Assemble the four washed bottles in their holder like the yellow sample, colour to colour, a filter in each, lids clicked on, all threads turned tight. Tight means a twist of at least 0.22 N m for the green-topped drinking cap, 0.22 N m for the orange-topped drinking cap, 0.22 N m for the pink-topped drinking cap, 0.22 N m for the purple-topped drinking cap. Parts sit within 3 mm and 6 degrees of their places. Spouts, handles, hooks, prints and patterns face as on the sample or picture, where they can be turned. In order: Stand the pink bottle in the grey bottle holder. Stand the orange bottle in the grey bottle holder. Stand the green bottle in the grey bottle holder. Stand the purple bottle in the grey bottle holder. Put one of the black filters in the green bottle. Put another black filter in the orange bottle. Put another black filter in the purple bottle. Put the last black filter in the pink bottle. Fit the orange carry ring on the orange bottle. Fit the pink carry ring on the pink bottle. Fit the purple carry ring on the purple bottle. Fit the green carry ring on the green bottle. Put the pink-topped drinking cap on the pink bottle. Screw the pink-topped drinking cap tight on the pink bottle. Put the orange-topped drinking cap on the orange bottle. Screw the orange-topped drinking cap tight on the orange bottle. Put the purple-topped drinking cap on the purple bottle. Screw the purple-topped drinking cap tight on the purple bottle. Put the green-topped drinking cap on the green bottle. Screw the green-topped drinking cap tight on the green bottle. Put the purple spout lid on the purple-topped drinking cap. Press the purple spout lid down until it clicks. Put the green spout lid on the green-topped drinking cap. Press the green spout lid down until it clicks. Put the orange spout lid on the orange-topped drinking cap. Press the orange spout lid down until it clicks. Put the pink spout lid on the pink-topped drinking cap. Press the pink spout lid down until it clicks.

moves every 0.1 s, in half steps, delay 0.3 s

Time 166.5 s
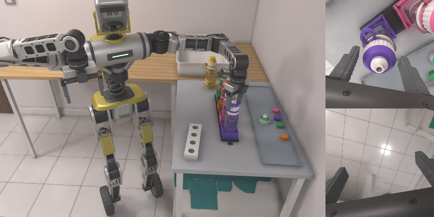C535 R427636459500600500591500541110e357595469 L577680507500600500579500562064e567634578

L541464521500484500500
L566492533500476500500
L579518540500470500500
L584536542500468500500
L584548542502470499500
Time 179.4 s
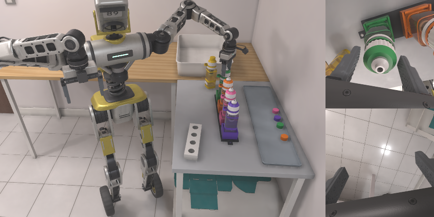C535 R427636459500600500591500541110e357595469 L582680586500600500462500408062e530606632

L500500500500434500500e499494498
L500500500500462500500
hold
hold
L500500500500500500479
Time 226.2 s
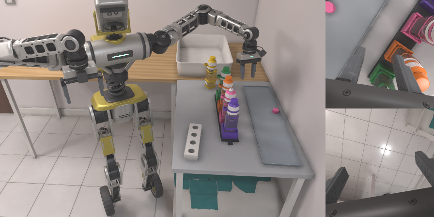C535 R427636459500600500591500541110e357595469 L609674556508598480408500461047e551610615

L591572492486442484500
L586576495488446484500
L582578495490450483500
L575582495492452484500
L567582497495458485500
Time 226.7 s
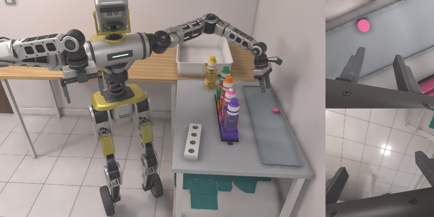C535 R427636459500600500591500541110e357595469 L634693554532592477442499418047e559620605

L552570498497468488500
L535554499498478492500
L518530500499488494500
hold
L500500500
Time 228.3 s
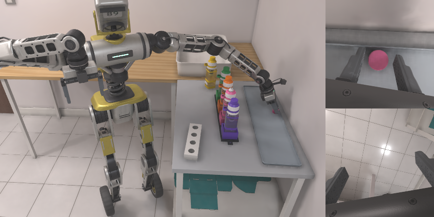C535 R427636459500600500591500541110e357595469 L650720553550586487475500403047e565641589

hold
hold
L500500500
hold
hold
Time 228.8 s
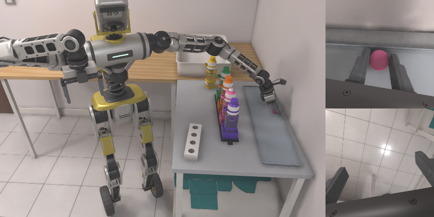C535 R427636459500600500591500541110e357595469 L650719552550586487475500403032e565641589

L500472500500500500490
L495444498
L472424493
L449418486
L434416482
L426420480
L424426479
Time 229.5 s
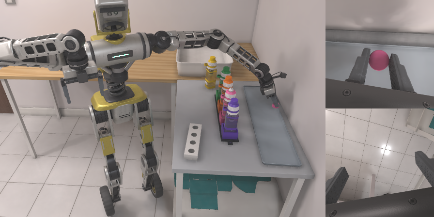C535 R427636459500600500591500541110e357595469 L645704551550585487475500403032e563630598

L421428478e476460538
L418432477
L416434476
L414438477
L411440476
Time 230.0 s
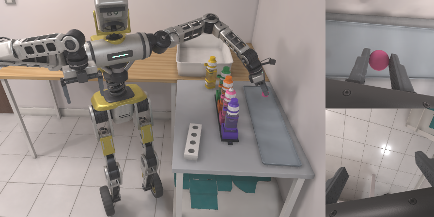C535 R427636459500600500591500541110e357595469 L623684545551585487475500403032e556616609

L408444473
L408450473
L405462472
L406472474
L420486476
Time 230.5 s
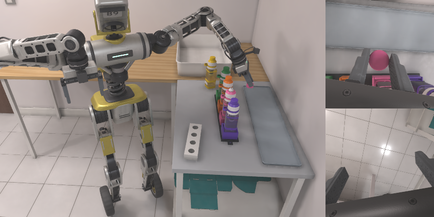C535 R427636459500600500591500541110e357595469 L599668538551585487475500403032e552610614

L440498482
L469504490
L489502496
hold
hold
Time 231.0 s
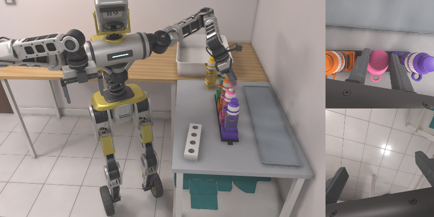C535 R427636459500600500591500541110e357595469 L581664533550585487475500403032e553612612

L499510498
L497522499
L497534499
L500536500
L500524500
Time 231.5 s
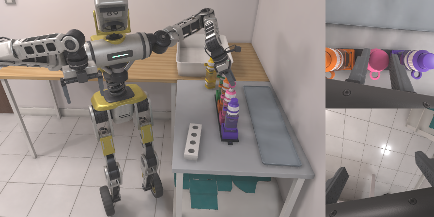C535 R427636459500600500591500541110e357595469 L580666533550586487475500403032e554612612

hold
hold
hold
L500502500500500500513
hold
L500500500
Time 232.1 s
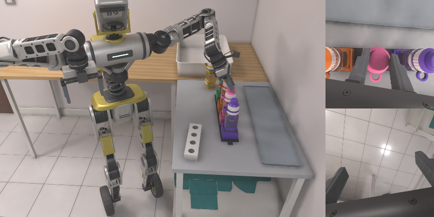C535 R427636459500600500591500541110e357595469 L580671533550586487475500403032e554612611

hold
L500498500502500504500
L500494500504498518500
L500492500509498533500
L496492502513500547500
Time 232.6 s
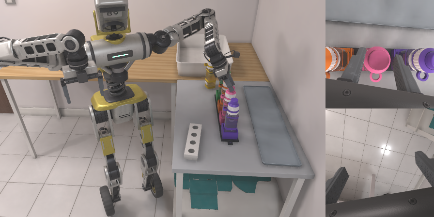C535 R427636459500600500591500541110e357595469 L580671533549586488475500403045e554612611

L492494502512502554500
L491496500510500550500
L494498501511500541469
L496500502507500523500
hold
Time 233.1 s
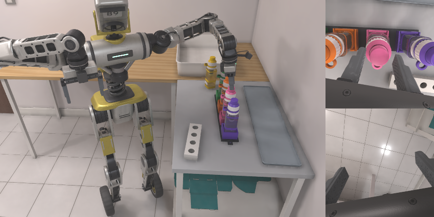C535 R427636459500600500591500541110e357595469 L579669533510599497476499403045e559619606

hold
hold
L502506499
L502512499
L500516500
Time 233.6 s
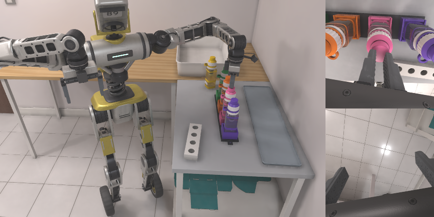C535 R427636459500600500591500541110e357595469 L578669533500600500476500403014e560621603

L500516500
L500526500
L500534500
L500538500
L500542500
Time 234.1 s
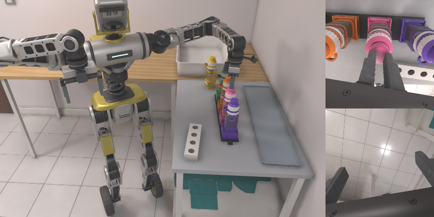C535 R426636459500600500591500541110e357595469 L578671533501600499476499403014e560621603

hold
hold
L500520500
L500500500
L500494500
L500490500500500500531
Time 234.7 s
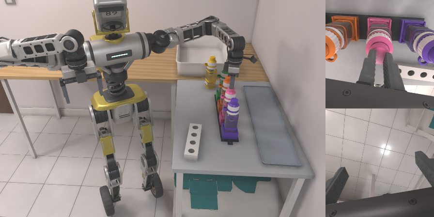C535 R426636460500600500591500541110e357595469 L578671533501600499476499403014e560621603

hold
hold
L500500500
hold
hold
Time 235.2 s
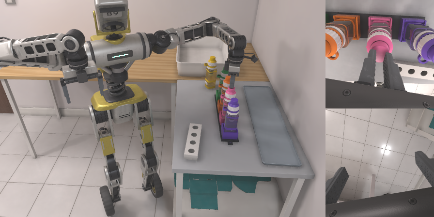C535 R427636459500600500591500541110e357595469 L578670533500600500476500403014e560621603

hold
hold
L500502500
L500514500
L500524500
L500518500
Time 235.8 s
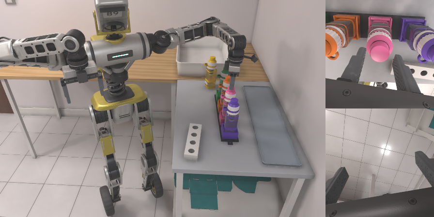C535 R427636459500600500591500541110e357595469 L578669533500600500476500403045e560621603

hold
hold
L500500500500500500483
hold
hold
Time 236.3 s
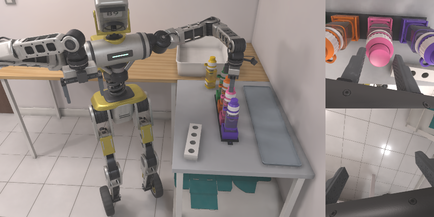C535 R427636459500600500591500541110e357595469 L578673533500600500476500403045e560621603

hold
hold
L500494500500500500494
L500488500
L500488500
hold
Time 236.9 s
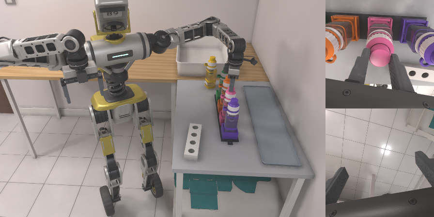C535 R427636459500600500591500541110e357595469 L578673533500600500476500403032e560621603

hold
hold
L500504500
L500508500
L500508500
L500504500
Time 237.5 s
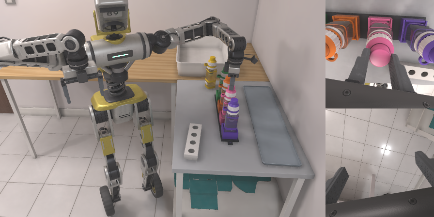C535 R427636459500600500591500541110e357595469 L578672533500600500476500403032e560621603

L500502500
L500502500500500500515
hold
L500500500
hold
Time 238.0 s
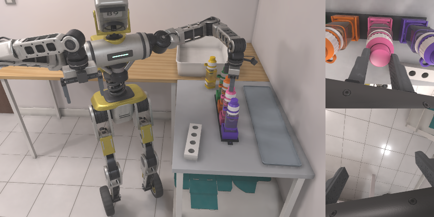C535 R427636459500600500591500541110e357595469 L578673533500600500476500403041e560621603

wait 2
L496476502
L489450505500500500540
L470434512500500500540e495498509
L450430521500500500540
L437440530500500500523
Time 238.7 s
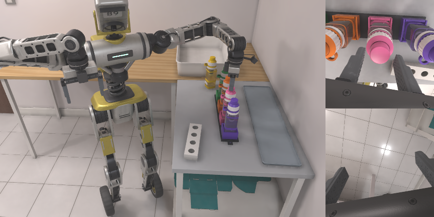C535 R427636459500600500591500541110e357595469 L577668534500600500476500403062e560620604

L429458533
L436474528
L450486521
L473494513
hold
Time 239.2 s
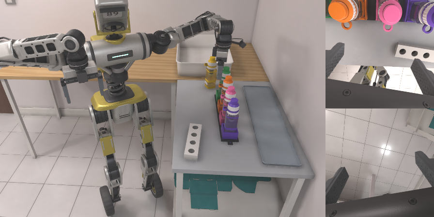C535 R427636459500600500591500541110e357595469 L561654541501600500476500403110e555615611

hold
hold
hold
hold
hold
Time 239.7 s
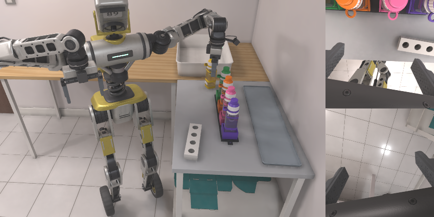C535 R427636459500600500591500541110e357595469 L558653543500600500476500403110e553614613

hold
hold
hold
hold
hold
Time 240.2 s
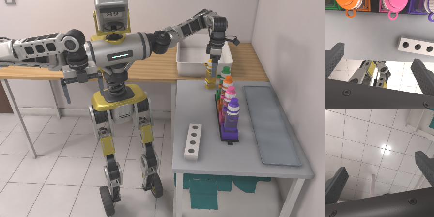C535 R427636459500600500591500541110e357595469 L558653543500600500476500403110e553614613

hold
hold
hold
hold
hold
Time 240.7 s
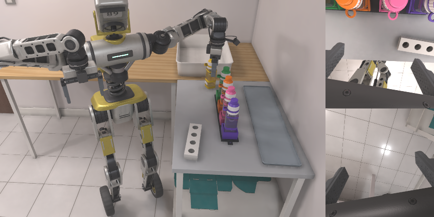C535 R427636459500600500591500541110e357595469 L558653543500600500476500403110e553614613

done
